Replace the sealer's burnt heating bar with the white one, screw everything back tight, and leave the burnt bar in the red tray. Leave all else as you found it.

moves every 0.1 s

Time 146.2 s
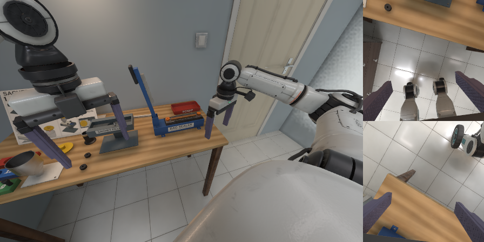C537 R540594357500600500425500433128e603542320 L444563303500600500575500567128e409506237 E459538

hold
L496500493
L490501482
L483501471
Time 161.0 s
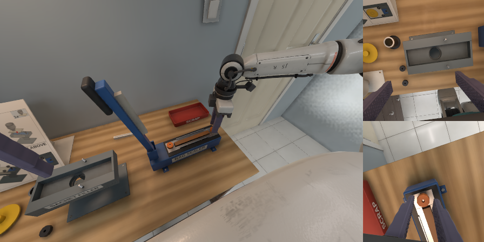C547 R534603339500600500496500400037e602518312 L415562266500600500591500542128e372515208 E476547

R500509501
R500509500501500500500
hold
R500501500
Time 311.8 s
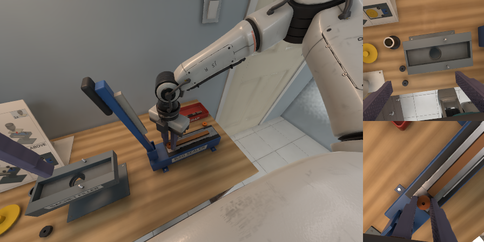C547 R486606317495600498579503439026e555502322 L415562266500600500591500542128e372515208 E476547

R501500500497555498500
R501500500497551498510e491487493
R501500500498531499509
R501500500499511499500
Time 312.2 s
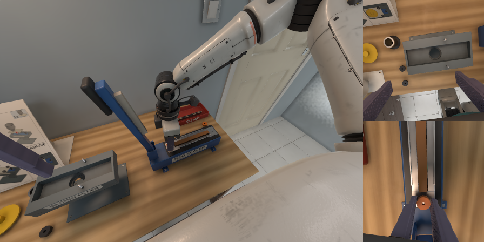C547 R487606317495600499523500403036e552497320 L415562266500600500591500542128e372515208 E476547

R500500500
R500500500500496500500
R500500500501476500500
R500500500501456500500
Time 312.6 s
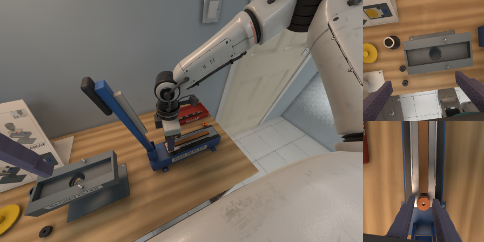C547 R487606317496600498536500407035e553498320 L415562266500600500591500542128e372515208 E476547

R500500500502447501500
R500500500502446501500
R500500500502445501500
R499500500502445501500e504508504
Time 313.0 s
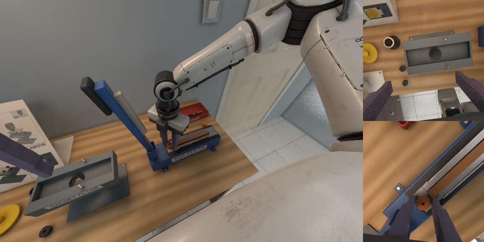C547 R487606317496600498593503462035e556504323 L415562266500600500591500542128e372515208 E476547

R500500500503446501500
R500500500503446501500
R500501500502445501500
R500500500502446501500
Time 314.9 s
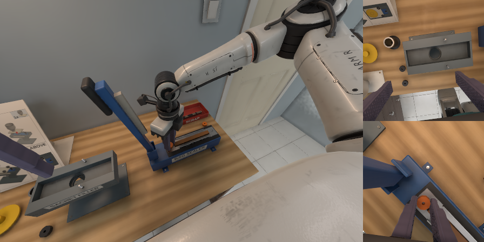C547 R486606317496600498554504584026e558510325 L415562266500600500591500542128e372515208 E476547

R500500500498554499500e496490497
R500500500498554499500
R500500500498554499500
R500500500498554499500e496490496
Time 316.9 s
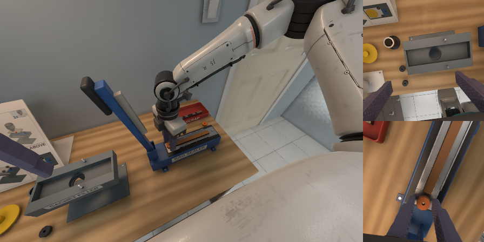C547 R487606317496600498569502428035e554501322 L415562266500600500591500542128e372515208 E476547

R500500500502445501500
R500500500502445501500e504508504
R500500500502446501500
R500500500503446501500
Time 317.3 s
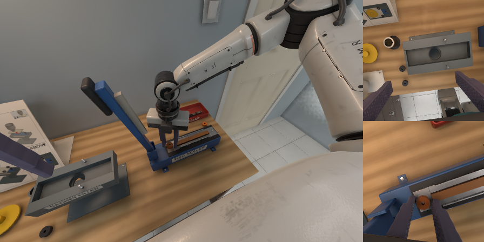C547 R487606317496600498600504503035e556505324 L415562266500600500591500542128e372515208 E476547

R500501500503446501500
R500500500502445501500
R499500500502445501500e503506502
R500500500502450501500
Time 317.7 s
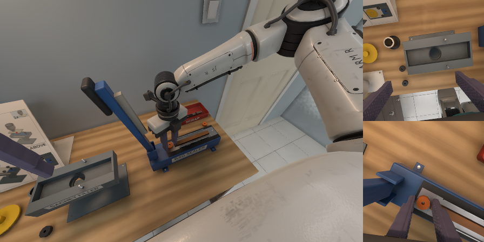C547 R487606317496600498565504576035e558509325 L415562266500600500591500542128e372515208 E476547

R500500500501469501500
R500500500500489500500
hold
R500500500500500500465
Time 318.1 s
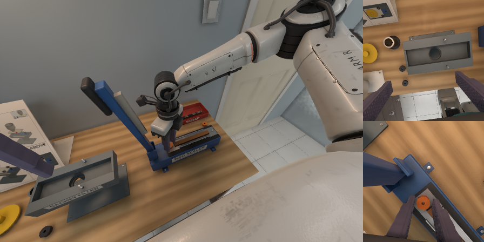C547 R487606317496600498541503591035e558510325 L415562266500600500591500542128e372515208 E476547

R500500500
hold
hold
hold
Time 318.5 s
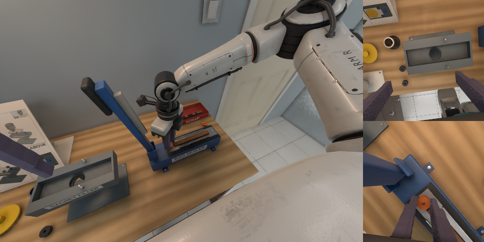C547 R487606317496600498541504591026e558511326 L415562266500600500591500542128e372515208 E476547

hold
R500500500500504500500
R500500500499524500500
R500500500498544499500
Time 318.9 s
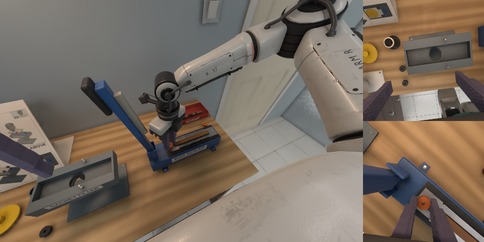C547 R486606317496600499562504578026e558510325 L415562266500600500591500542128e372515208 E476547

R500500500498552499500e496491497
R500500500497554499500
R500500500497555499500
R500500500498555499500e496489496
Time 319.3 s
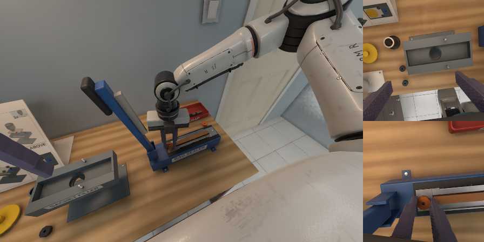C547 R486606317496600498600504507026e557507324 L415562266500600500591500542128e372515208 E476547

R500500500498554499500
R501500500497554499500
R501500500497555499500
R501500500497555498500e491487494
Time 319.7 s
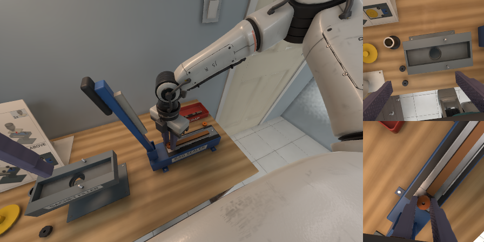C547 R486606317495600498579503439026e555502322 L415562266500600500591500542128e372515208 E476547

R501500500497554498500
R501499500497551498500
R501499500498532498500
hold
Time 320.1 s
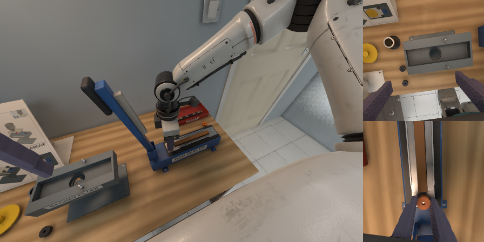C547 R486606317496600499521500402026e552497320 L415562266500600500591500542128e372515208 E476547

hold
hold
R501500500499500500512
hold
hold
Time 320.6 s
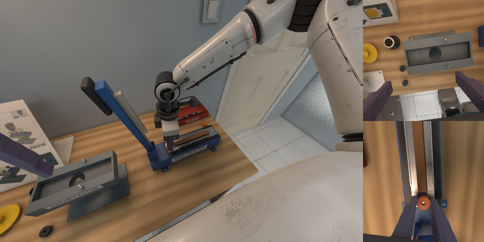C547 R487606317496600499521500402036e552497320 L415562266500600500591500542128e372515208 E476547

hold
hold
hold
R501494501
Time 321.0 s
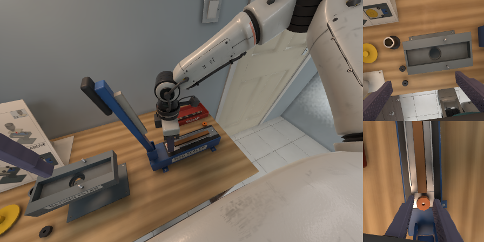C547 R487606317496600498521499402038e552497320 L415562266500600500591500542128e372515208 E476547

R506485504
R516484510500500500504
R529491518
R536497524500495500500
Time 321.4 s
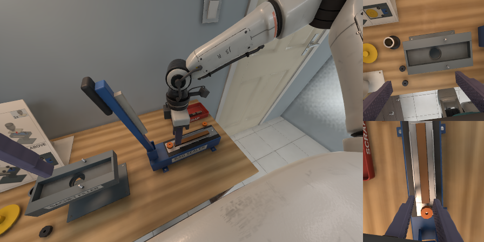C547 R496601323496600498522499402038e562496319 L415562266500600500591500542128e372515208 E476547

R536499527501486500500
R533500530502474499500e540528505
R530500532502463499500e540541507
R530501534502456499500e530531502
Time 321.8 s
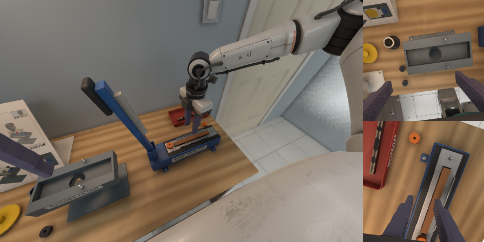C547 R510601337496600498562501422042e580507321 L415562266500600500591500542128e372515207 E476547

R528501534502453499500
R526500533502453499500
R527500534502453499500
R527501534502453499500
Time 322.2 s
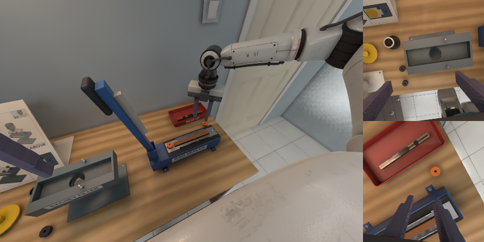C547 R522601352499600499598501482042e587514320 L415562266500600500591500542128e372515208 E476547

R527504533502453499500
R522512527502458500500e504507500
R514522518501467500500e500509502
R507526509501479499500
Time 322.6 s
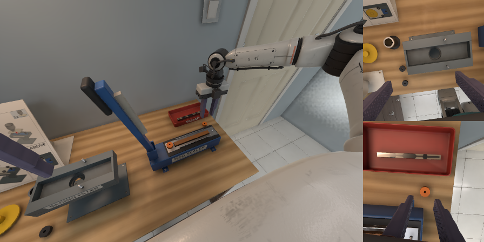C547 R530608362499600499593501537042e589518320 L415562266500600500591500542128e372515208 E476547

R502524504501491499500
R500516501
R500507500
hold
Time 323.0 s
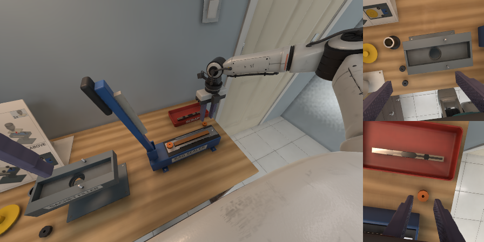C547 R531613363500600500591500541042e588521321 L415562266500600500591500542128e372515208 E476547

R500500499
hold
R500505500
R499515500
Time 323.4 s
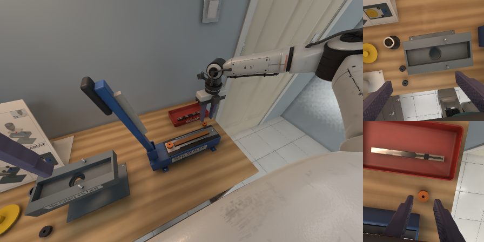C547 R530615363500600500591500541042e588522321 L415562266500600500591500542128e372515208 E476547

R499521500
R499520500
R500516500
R500512500
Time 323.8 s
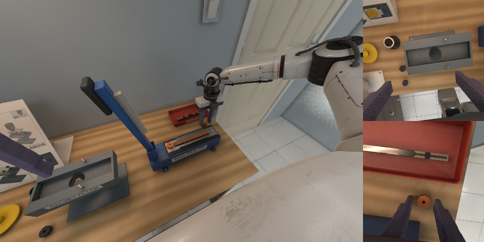C547 R530622363500600500591500541042e586525323 L415562266500600500591500542128e372515208 E476547

R500508500500499500460
R500503500500499500460
R500500500500500500460
hold
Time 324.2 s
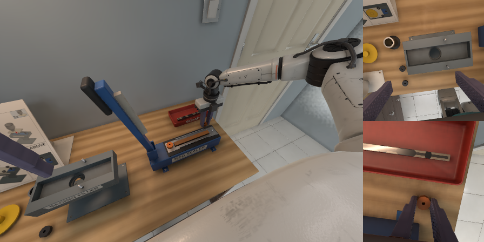C547 R530624363500600500591500542027e586526323 L415562266500600500591500542128e372515208 E476547

R500500500500500500473
hold
R500493500
R500481500
R500474500
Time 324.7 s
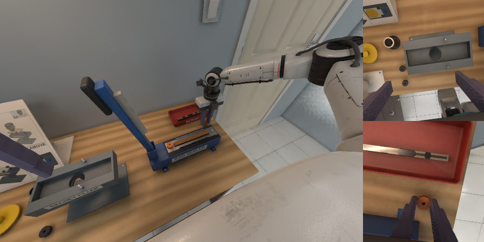C547 R530621363500600500591500542027e587525322 L415562266500600500591500542128e372515208 E476547

R500473500
R500477500500491500500e503489497
R500482500500475500500e502492498
R500485500500462500500e501496499
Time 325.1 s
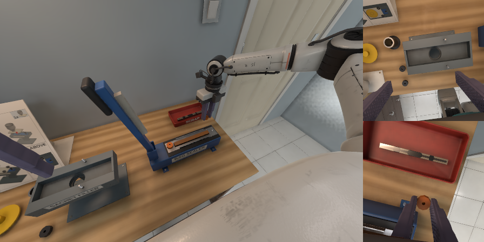C547 R530611363500600500582500557027e589521321 L415562266500600500591500542128e372515208 E476547

R500486500500456500500e503497498
R500486499500454500500e503498498
R501486497500453500500e503498498
R501487495500453500500e505498497
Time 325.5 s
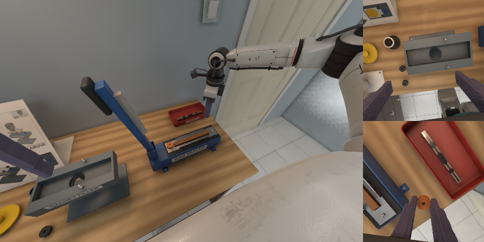C547 R530604362499600500526500596027e590519320 L415562266500600500591500542128e372515208 E476547

R501488492500454500500e505497497
R501491490500454499500
R502493488500453499500
R502495487500453500500
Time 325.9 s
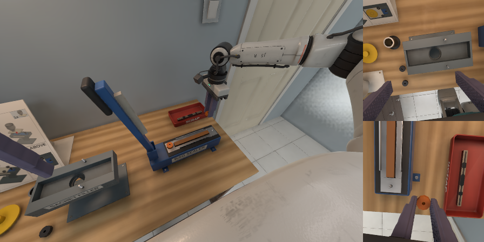C547 R531600359500600500465500594027e594519318 L415562266500600500591500542128e372515208 E476547

R502498486499453500500
R502499486499453500500
R502500485500453500500e508500495
R503500485500453500500e509499494
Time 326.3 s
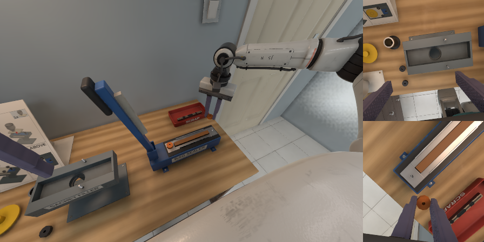C547 R532599352500600500408500539027e598520316 L415562266500600500591500542128e372515208 E476547

R502500486500454500500e506501496
R502500486500454499500e507503496
R502500486500453499500e507503496
R502501486500453500500e508503495
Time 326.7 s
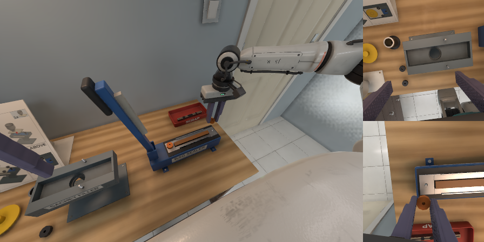C547 R533599346500600500402500478027e601521314 L415562266500600500591500542128e372515208 E476547

R502502486500453500500e507501495
R502504487500461500500
R502508489499474500500
R501508492499486500500
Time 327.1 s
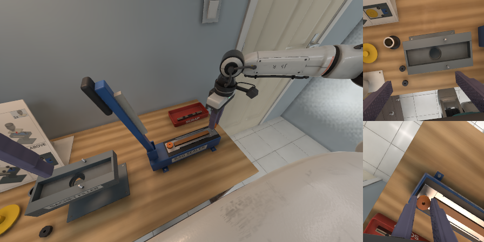C547 R534601340500600500437500423027e603522312 L415562266500600500591500542128e372515208 E476547

R500504496500494500500
hold
R500500500
hold
R500501501
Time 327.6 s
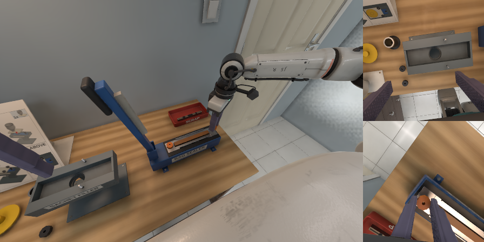C547 R534602339500600500441500419027e604523312 L415562266500600500591500542128e372515208 E476547

R500503501
R500506501
R500507501
R500506501
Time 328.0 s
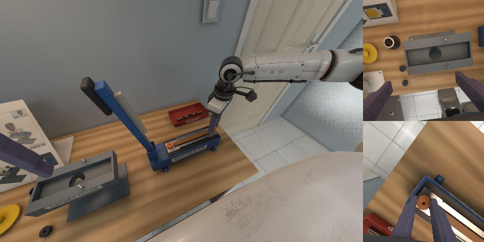C547 R534605339500600500441500419027e603523313 L415562266500600500591500542128e372515208 E476547

R500506500
R500505500
hold
hold
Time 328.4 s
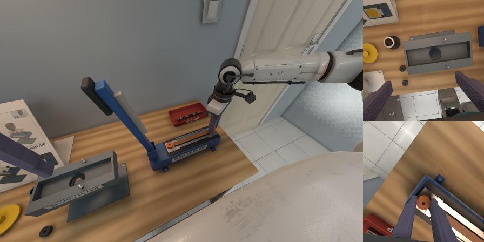C547 R534606339500600500441500419027e603524313 L415562266500600500591500542128e372515208 E476547

R500501500500523500500
R500501500500545500500
R500501500500553500500e500498500
R500501500500554500500
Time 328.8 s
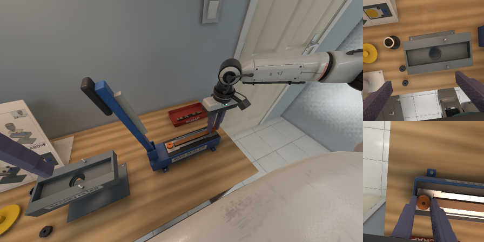C547 R534606339500600500404500471027e603524313 L415562266500600500591500542128e372515208 E476547

R500501500500554500500
R500501500500553500500e500499500
R500501500500553500500
R499501500500553501500
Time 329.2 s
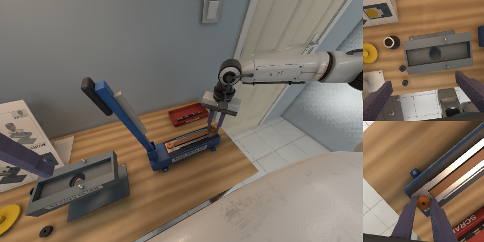C547 R534606339500600500413500549027e603524313 L415562266500600500591500542128e372515208 E476547

R499501500500553501500e499498500
R499501500500553501500
R499501500500554501500
R499501501500554501500
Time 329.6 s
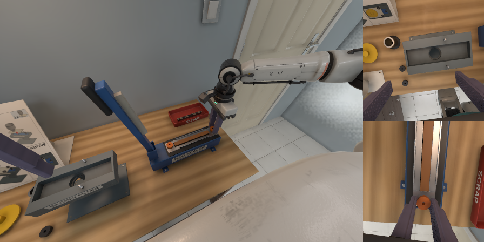C547 R534606339500600500476500597027e603523313 L415562266500600500591500542128e372515208 E476547

R499501501500553501500e499498500
R498501501500553501500
R498501501500553501500
R499501501500553501500
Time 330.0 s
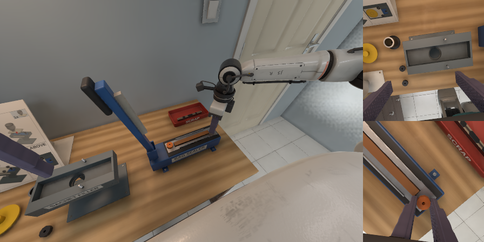C547 R534606339500600500554500584027e603523313 L415562266500600500591500542128e372515208 E476547

R499501502500554501500e499497500
R499501502500554501500
R499501502500553501500
R499501502500553501500
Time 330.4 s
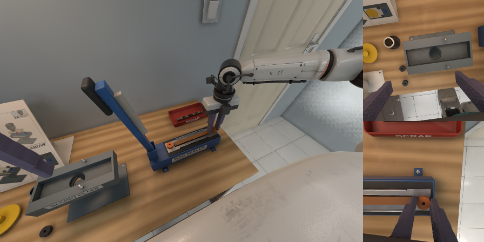C547 R534606339500600500596500529027e603522313 L415562266500600500591500542128e372515208 E476547

R499501502501554501500
R499501502501554500500e500498500
R500501502500553500500
R500501502500553501500
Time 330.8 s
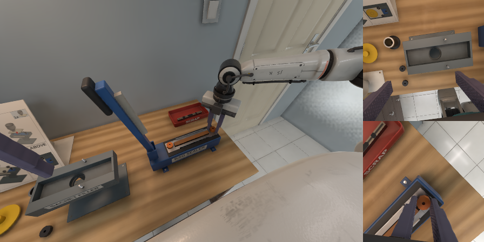C547 R534606339500600500587500450027e603522313 L415562266500600500591500542128e372515208 E476547

R500501502500554500500e500499500
R500500502500554500500
R500500502501553500500
R500500502500549500510e499497500
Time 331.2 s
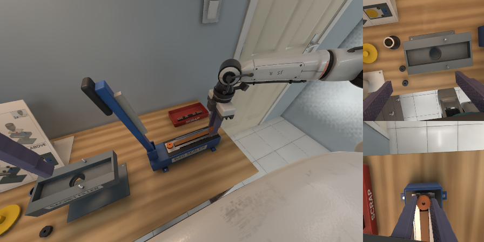C547 R534606339500600500523500403027e603522313 L415562266500600500591500542128e372515208 E476547

R500500501500531500508
hold
hold
R500500501500496500500
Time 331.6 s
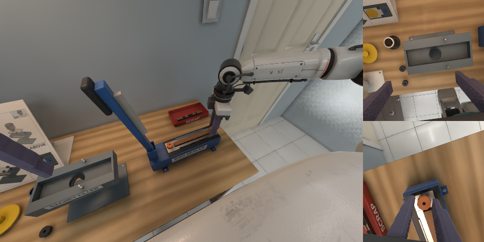C547 R534606339500600500497500400035e602521313 L415562266500600500591500542128e372515208 E476547

R500500500500477500500
R500500500500457500500
R501500500500448500500
R501500500501446500500e501499499
